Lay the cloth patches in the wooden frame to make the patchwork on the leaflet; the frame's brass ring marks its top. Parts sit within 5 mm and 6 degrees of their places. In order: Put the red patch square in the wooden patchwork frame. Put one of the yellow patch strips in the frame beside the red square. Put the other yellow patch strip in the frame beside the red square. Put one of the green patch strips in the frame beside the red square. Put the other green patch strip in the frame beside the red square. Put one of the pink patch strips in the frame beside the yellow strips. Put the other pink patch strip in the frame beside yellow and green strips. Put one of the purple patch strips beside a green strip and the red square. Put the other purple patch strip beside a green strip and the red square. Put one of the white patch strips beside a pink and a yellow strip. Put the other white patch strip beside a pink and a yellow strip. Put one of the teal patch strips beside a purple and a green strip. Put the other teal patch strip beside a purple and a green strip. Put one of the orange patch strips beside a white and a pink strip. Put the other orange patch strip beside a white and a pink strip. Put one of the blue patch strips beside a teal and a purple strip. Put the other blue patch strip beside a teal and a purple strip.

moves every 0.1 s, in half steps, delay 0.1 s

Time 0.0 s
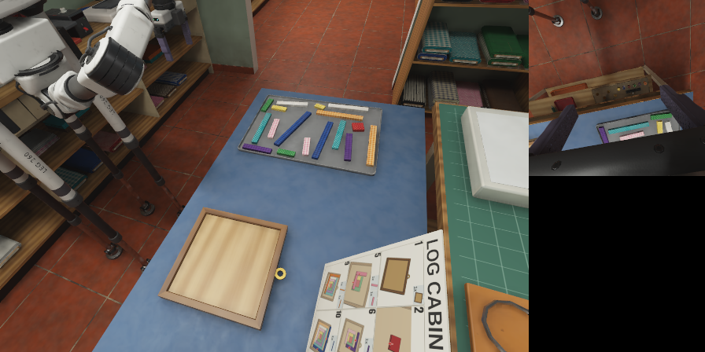C551 R419592463500600500535500594110e413559376

hold
B501502499
B505506497
B511512494
B517519490
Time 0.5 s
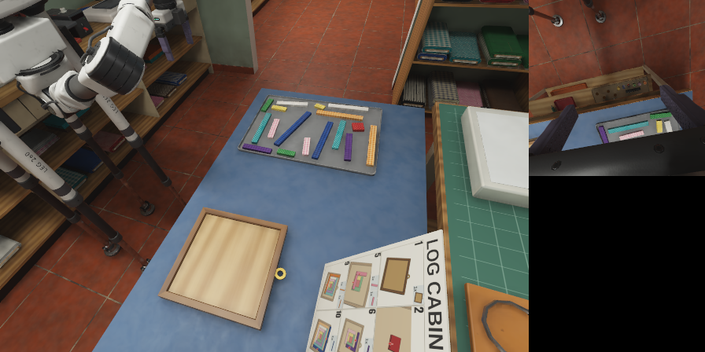C551 R422592464500600500535500594110e415559377

B522525487
B526530484
B529534482
B532537480
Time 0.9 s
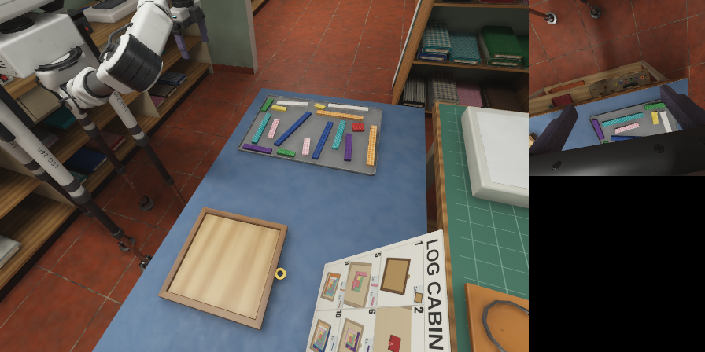C551 R439592465500600500540500592110e426559378

B535540479
B536541478
B537542478
B536542478
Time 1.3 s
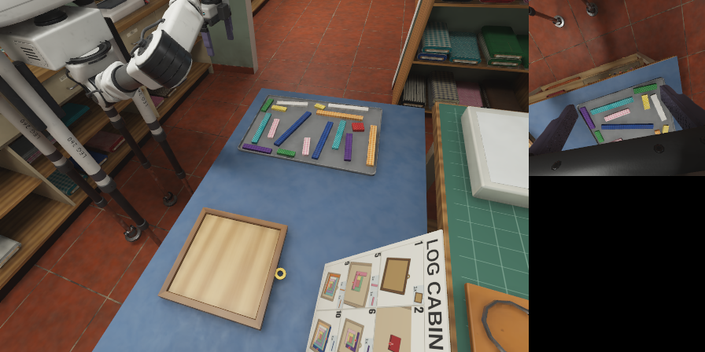C551 R459592466500600500545500589110e443559380

B535540479
B533538480
B531534482
B527531484
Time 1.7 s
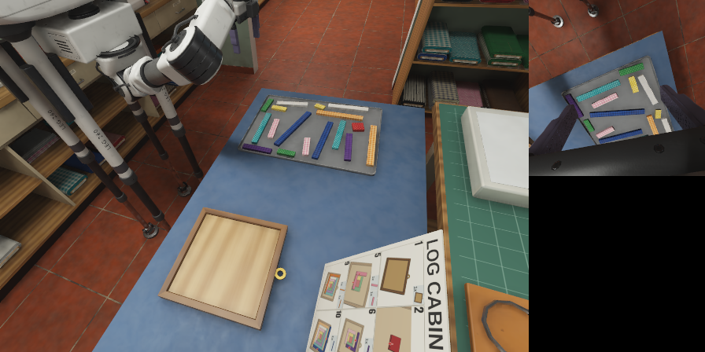C551 R480592465500600500550500586110e458559381

B522526486
B517520489
B512514492
B507508496
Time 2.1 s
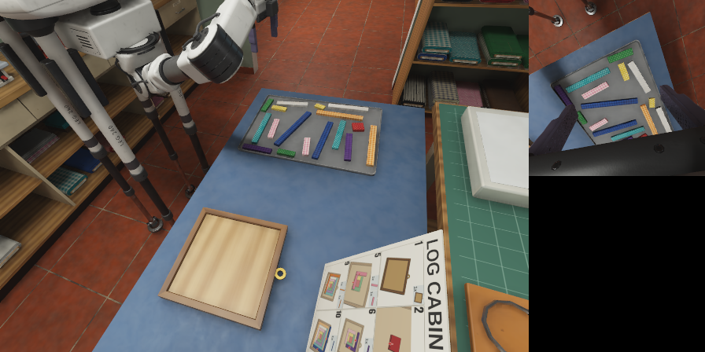C551 R492592464500600500553500585110e467559380

hold
hold
hold
hold
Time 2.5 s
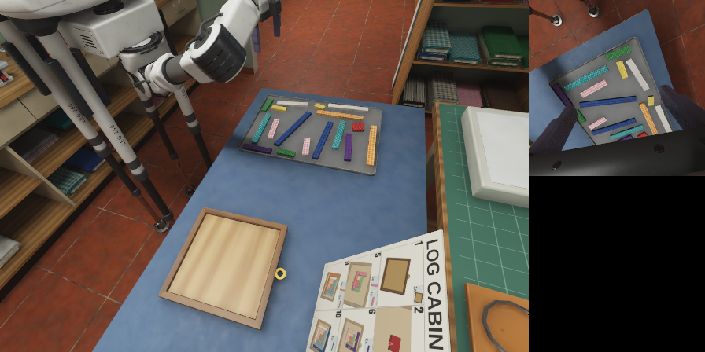C551 R492592464500600500553500585110e467559380

hold
R513508495500504500460
R529516486500510500460
R554530474500520500460
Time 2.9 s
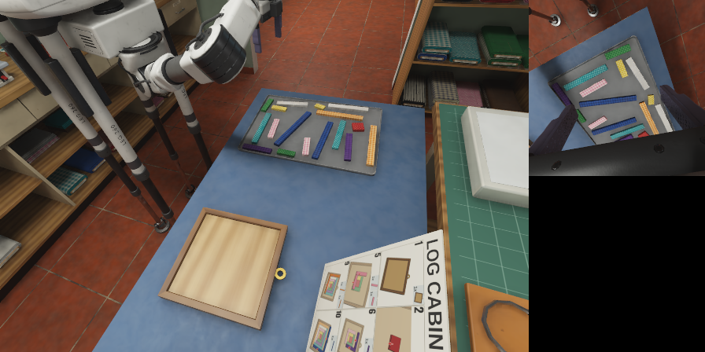C551 R495594463500600500556500583110e467560380

R570540466500528500500
R583546461500534500460
R588548458500536500461
R592550455501536498500
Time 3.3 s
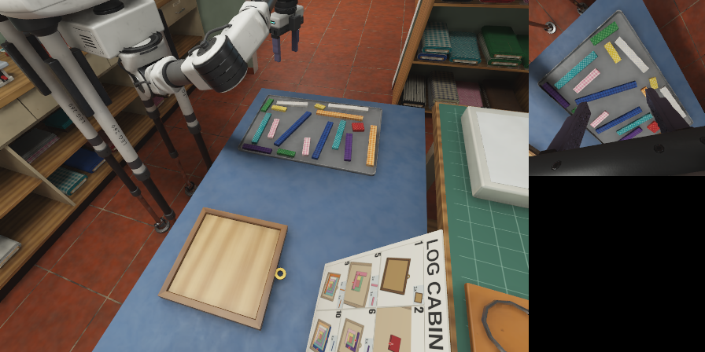C551 R511603455499600500574501568060e468564378

R592550455501536498500
R591550457501536498500
R590550459500536500500
R591552457500536500500
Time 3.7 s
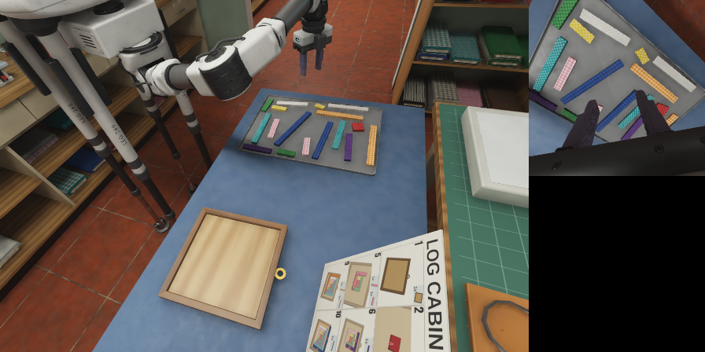C551 R532615445499600500590501543050e471570379

R592552455499538497500
R591552457499536497500
R590554459501536498500
R589558461501536498500
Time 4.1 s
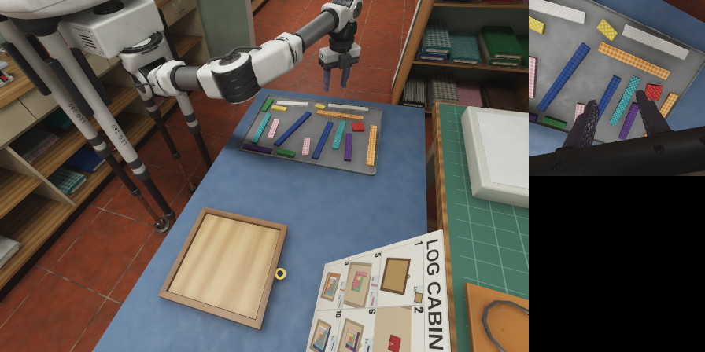C551 R551626435499600500598501518050e476575383

R585562461501536498500
R575566466501536498500
R563570472499532497500
R542560482498522499500
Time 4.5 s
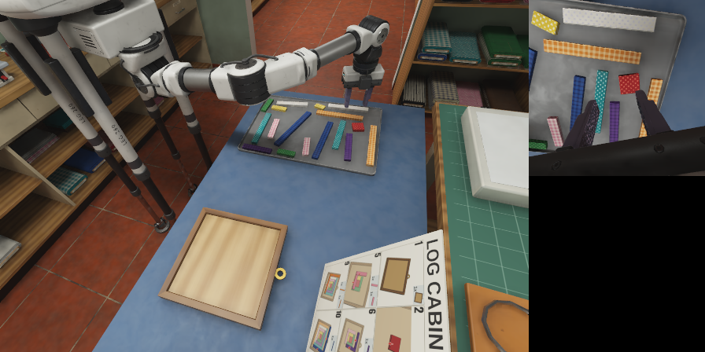C551 R564639429499600500600501496050e482583391

R523542492500512500500
R510522497
hold
hold
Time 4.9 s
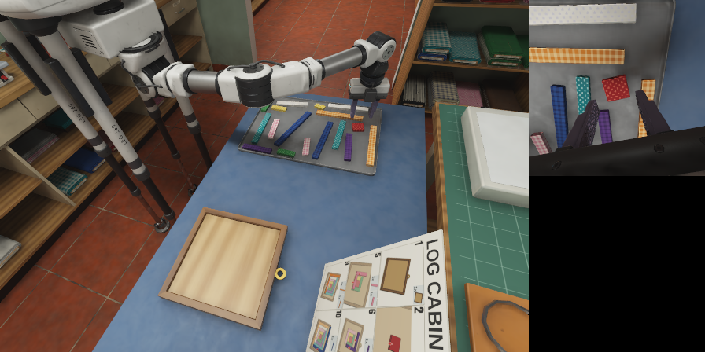C551 R567645428499600500600501491050e484586393

R499500502
R500502500
R500516500
R498532499498500499500
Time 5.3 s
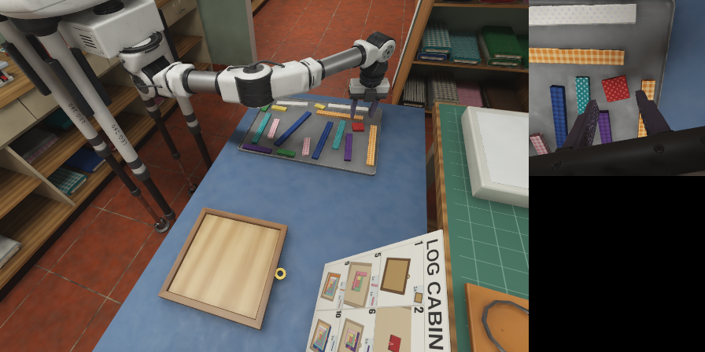C551 R567647428500600500600500491050e484587393

R498544499
R498548499498500499500
R500540500
R500528500
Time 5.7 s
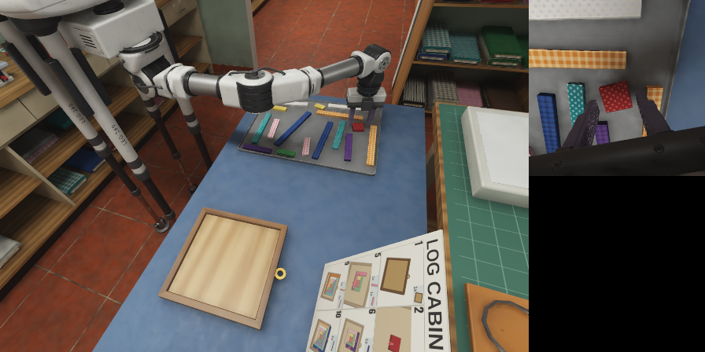C551 R567655428500600499600500491050e484591392

R500512500
R500504500
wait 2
R500500500500500500460
R500500500500500500460
R500500500500500500460
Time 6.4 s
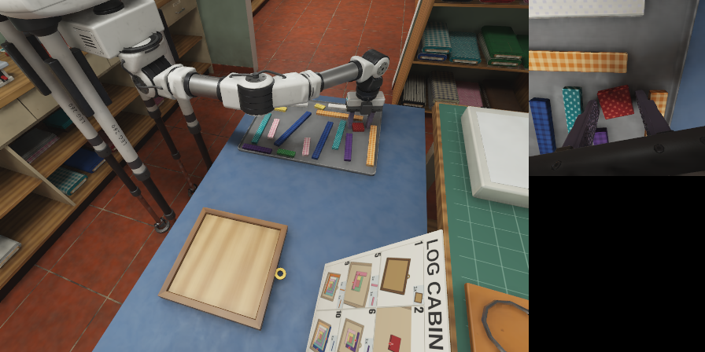C551 R567657428500600499600500491049e484592392

R500500500500500500460
R500500500500500500490
R500500500500500500490
R500498500500500500490
R498484499
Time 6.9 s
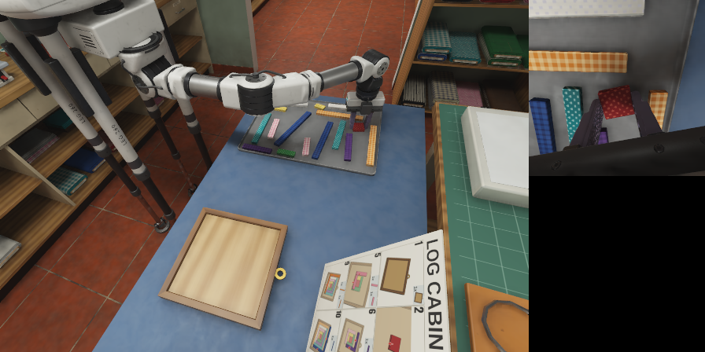C551 R567657428500600499600500491038e484592392

R497464497
R488438487
R476422475500502500500
R456424454500504500500
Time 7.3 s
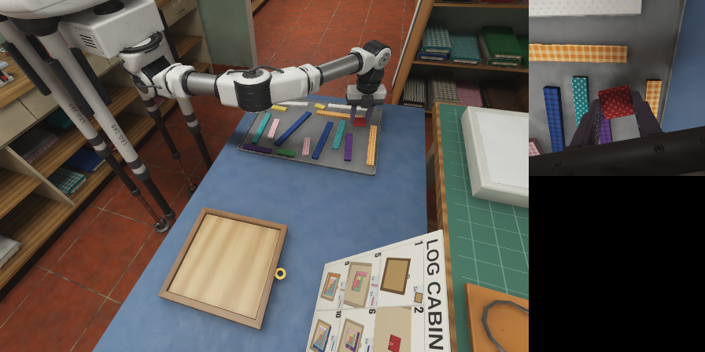C551 R565645425500600499600499491038e481586389

R441440437500504500500
R431460424500504500500
R426476418499504502500
R424490417501504503500
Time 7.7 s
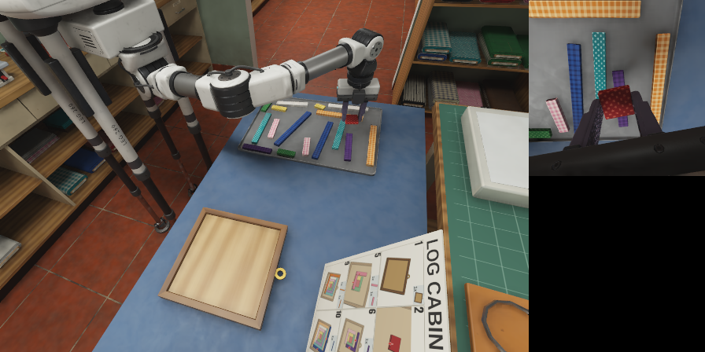C551 R551635410501600498599499488038e468580372

R422498416501504503500
R422500416
R424500417499504502500
R424500417500504500500
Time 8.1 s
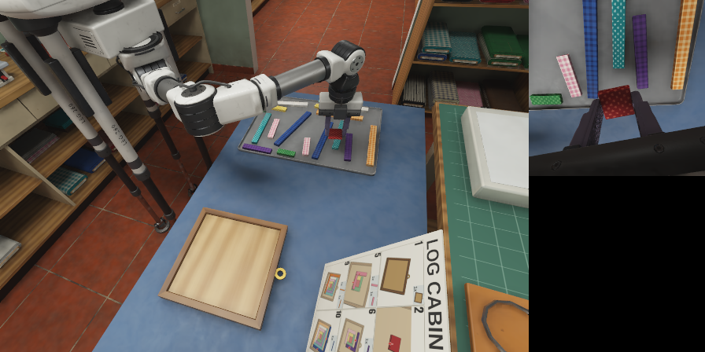C551 R533635390500600499599499484038e451579358

R424502417500504500500
R423502414499504502500
R424500417501504503500
R424500417502504501500
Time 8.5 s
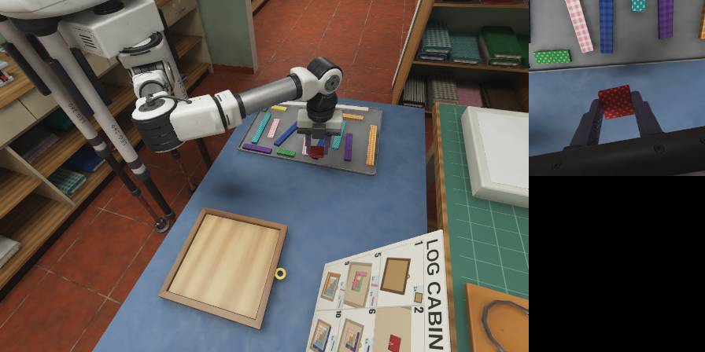C551 R519635375500600499598500482038e432578349

R424500417500504500500
R424500417499504502500e415508480
R424500417499504502500
R424502415500504500500
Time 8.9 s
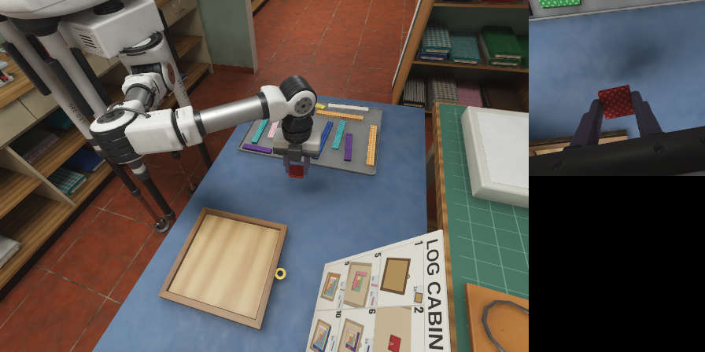C551 R503635357500600499598500479038e413580344

R424500417500504500500
R424500417500504500500
R426500418499504502500
R426500418499504502500
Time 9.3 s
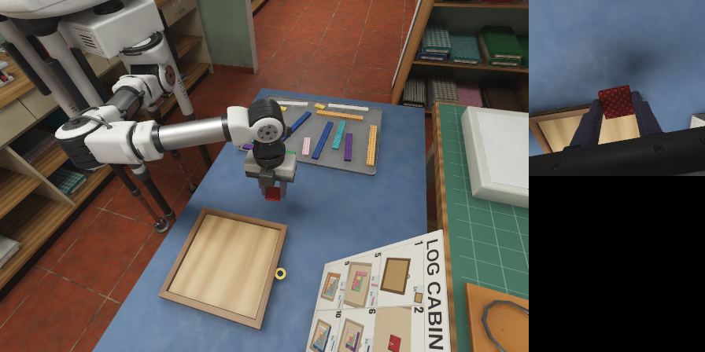C551 R485635337500600499597500476038e396581344

R424500417500504500500
R424500417500504500500
R426502418500504500500
R429506421500504500500
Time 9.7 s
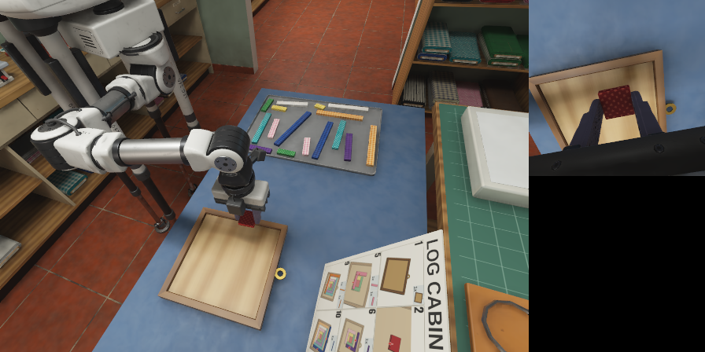C551 R471635322500600500597500474038e383582345

R433508427500504500500
R451512445
R469514466497502501500
R487510484
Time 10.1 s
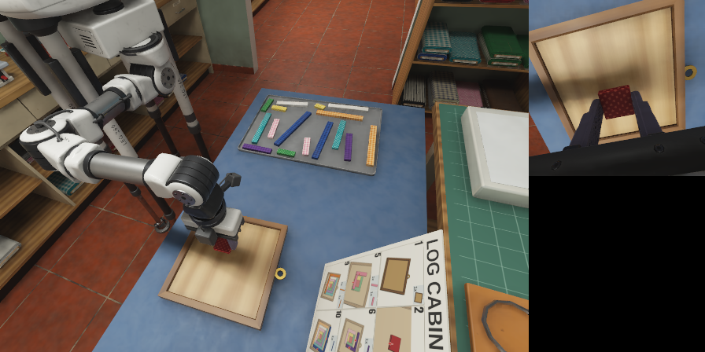C551 R461638310500600499596500472038e377584347

R495504496
R500500500
hold
R500502500
R500522500
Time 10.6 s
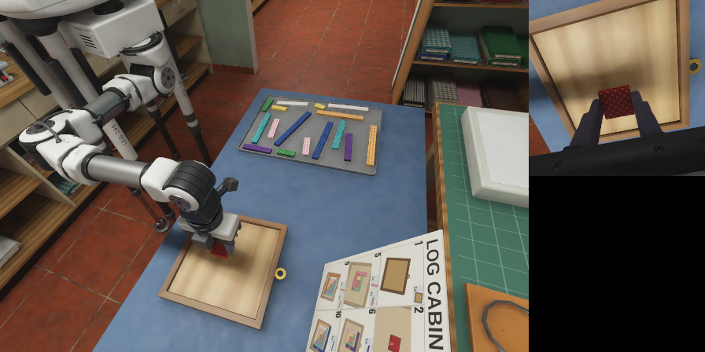C551 R460638309500600499596500472038e377584347

R500544500502500501500
R503560499
R503564499
R501550498
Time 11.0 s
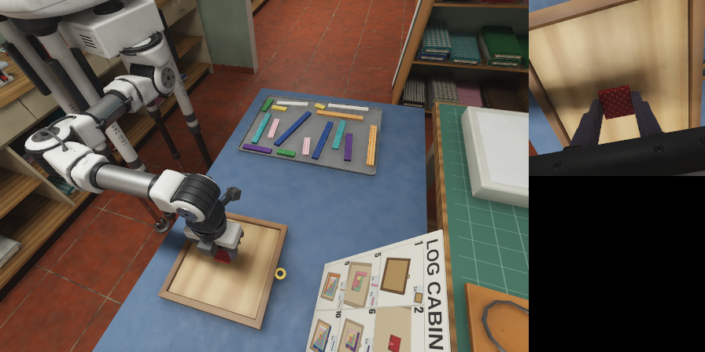C551 R460649309499600500596501472038e377589346

R500530500
R500512500500500500500
hold
hold
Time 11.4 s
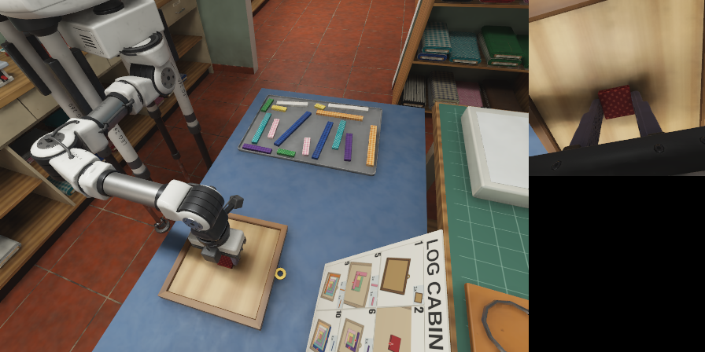C551 R460653309499600500596501472038e377591346

R500500500500500500510
R500500500500500500506
hold
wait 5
R501484503
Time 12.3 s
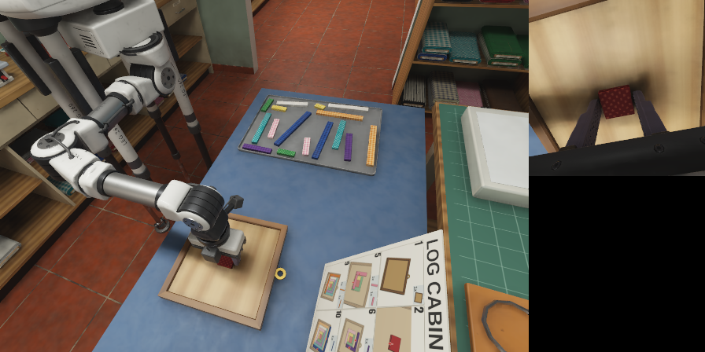C551 R460653309499600500596501472044e377591346

R506466511500498500500
R519454538500492500500
R534454566500484500500
R542464586500480500500
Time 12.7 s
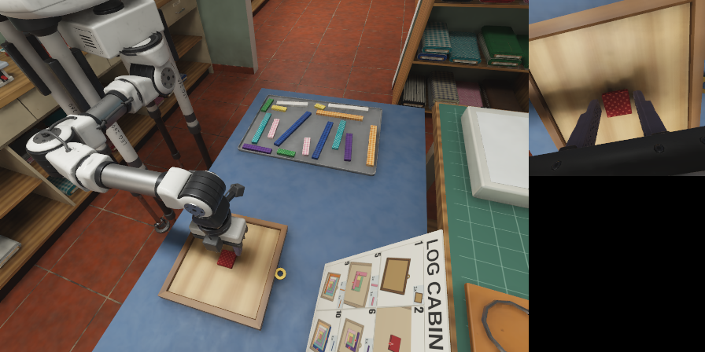C551 R464645317499600500597500477044e378587346

R549478598500478500500
R551490603502478501500e529500492
R553496602502476501500
R552500601500476500500
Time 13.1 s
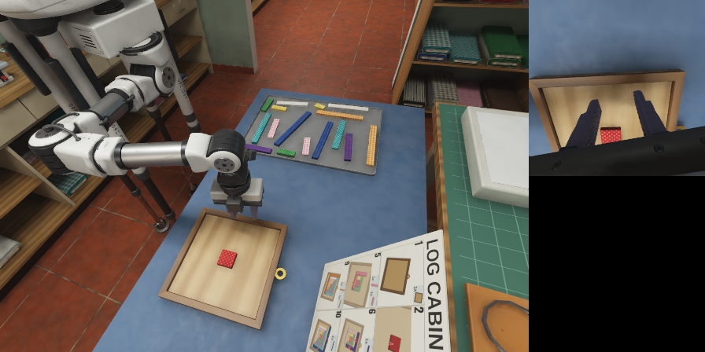C551 R474642338499600500600501494044e384585345

R551502603500476500500
R553500604500476500500
R553500604502478501500
R553500604502478501500
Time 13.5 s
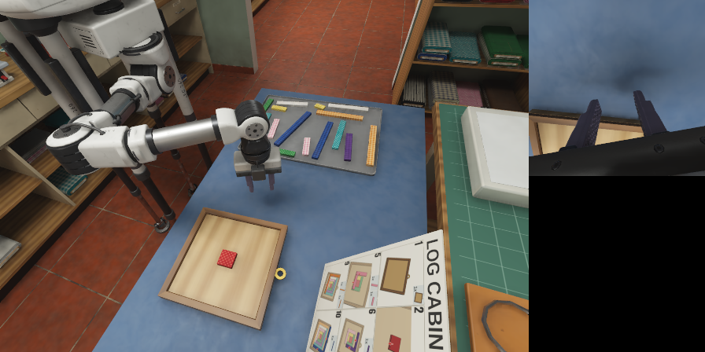C551 R487642362499600499599501513044e396584343

R553500604500476500500
R553500602501476498500
R551500603501476498500
R551500603502478501500
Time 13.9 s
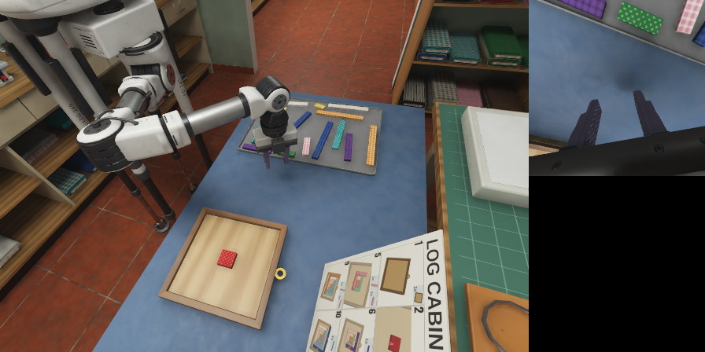C551 R498642384500600499595501530044e414583344

R553500604500476500500
R553502602500476500500e597506522
R553500602500476500500
R553500602502478501500
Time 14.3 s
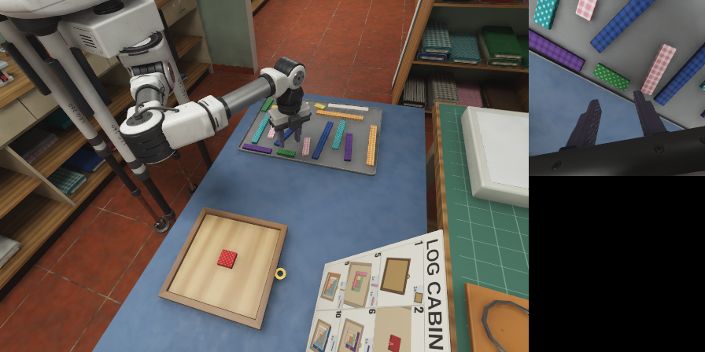C551 R507642403499600499590501544044e435583349

R553500604501478498500
R553500604501476498500
R553498604501476498500
R551500603500476500500
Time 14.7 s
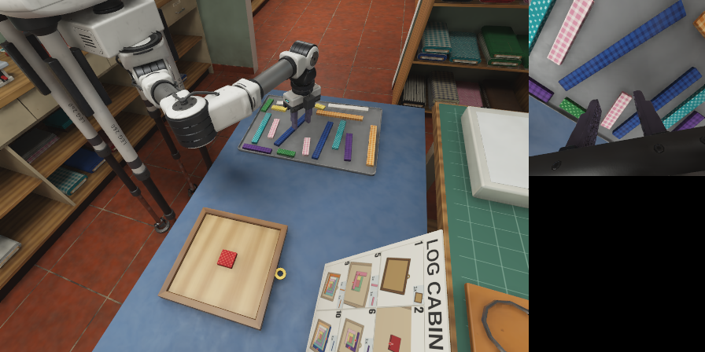C551 R520642428500600499580501560044e455583360

R551500603500476500500
R553500604501478498500
R553502602501478498500
R551506598501478498500
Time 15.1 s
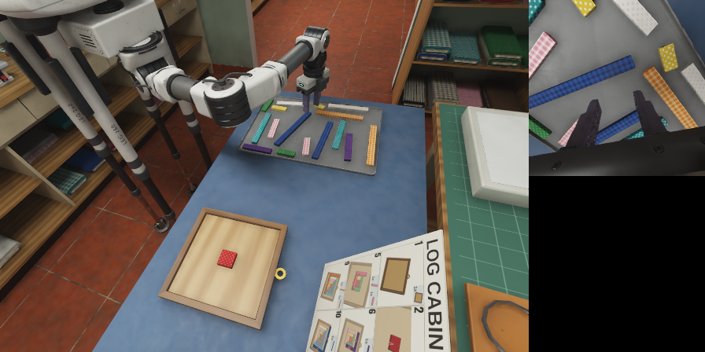C551 R530642449500600499569501573044e472583376

R545508590502480501500
R535510568502486501500
R522514541501492498500
R510510519
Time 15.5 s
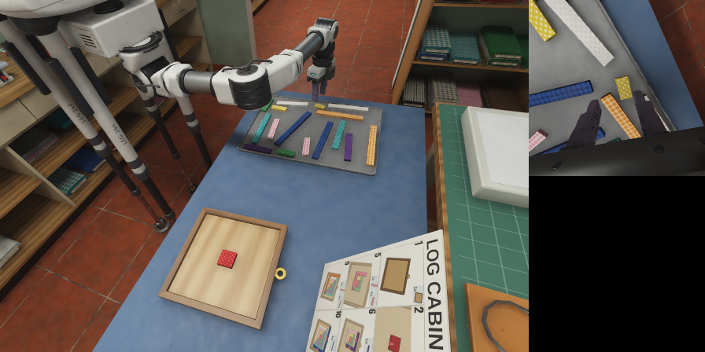C551 R537645462500600499562501579044e482585390

R504504506
hold
hold
R500508500500500500482
R500516500
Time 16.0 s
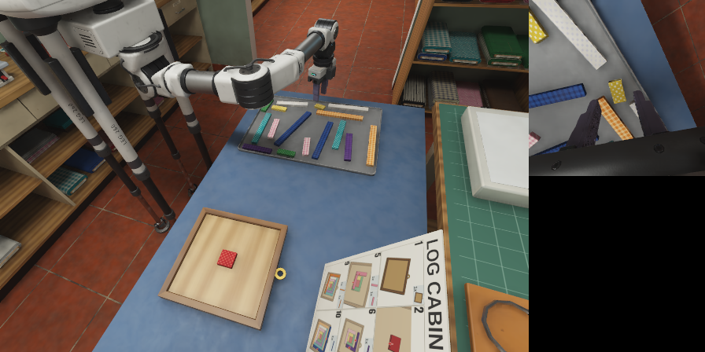C551 R537646462500600499562501579044e482585390

R500522500
R500522500
R500522500
R500520500
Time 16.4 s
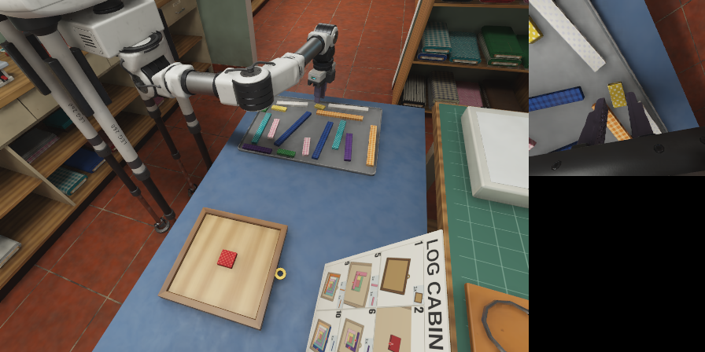C551 R537650462500600499562501579026e482587390

R500522500
R500522500
R500520500
R500518500
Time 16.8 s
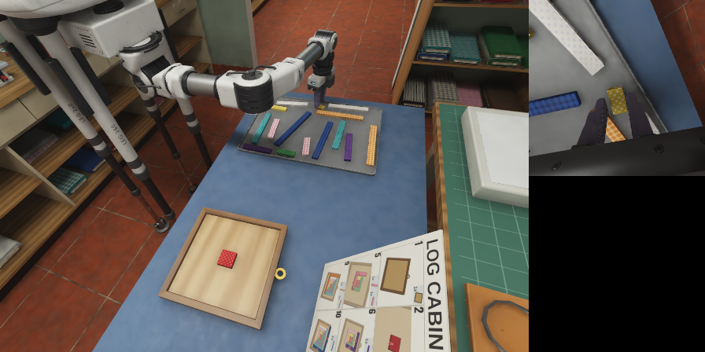C551 R537655462500600499562501579026e482590390

R500512500
hold
hold
R500500500500500500474
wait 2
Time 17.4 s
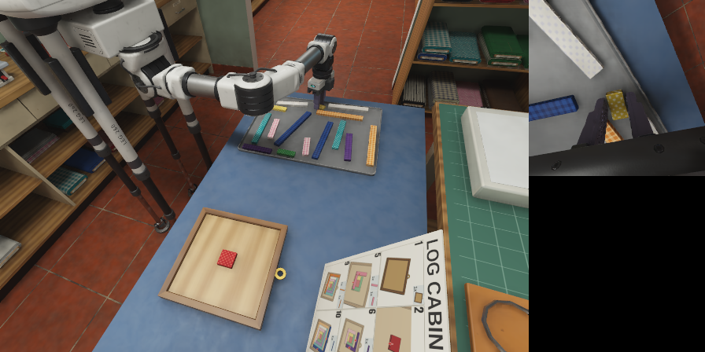C551 R537656462500600499562501579026e482590390

hold
hold
hold
R499498497
R499484497
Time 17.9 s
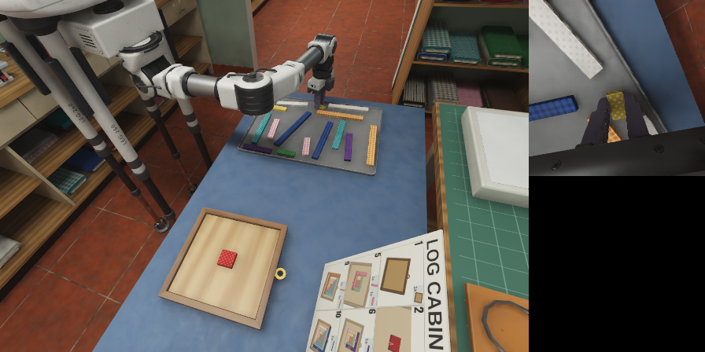C551 R537656462500600499562501579020e482590390

R498466495500502500500
R489444480500506500500e487480479
R477432460500512500500
R464438435500518500500
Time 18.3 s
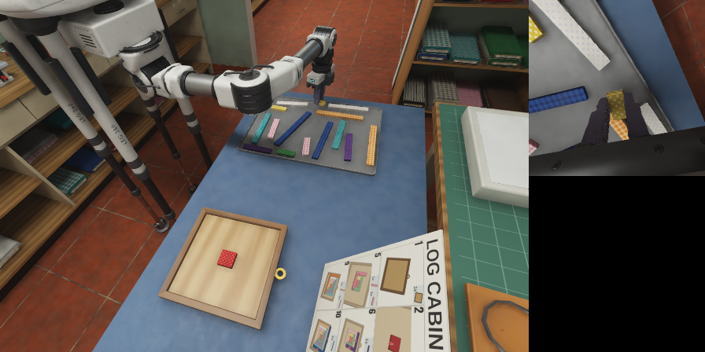C551 R534644456501600499566500575020e479586386

R453454418500520500500
R446474409499522502500
R444486406499522502500
R444496404499522502500
